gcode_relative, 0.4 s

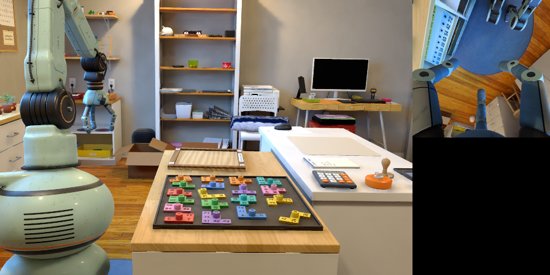R 282 -146 917, 2 -1 -100, 28 96 0, 79, tips 0 -54 147, 38 22 147, -38 22 147. Base. Camera -1236 -87 1197, 93 -31 -21, -31 -95 2

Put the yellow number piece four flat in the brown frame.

G91 G1 X-70.7 Y-64.0 Z-14.9 A-0.5 B-0.9 C-8.4 S43.4
M100 (thumb) 0.0 15.0 0.0
M100 (index) -13.0 -7.0 0.1
M100 (middle) 13.0 -7.0 0.1
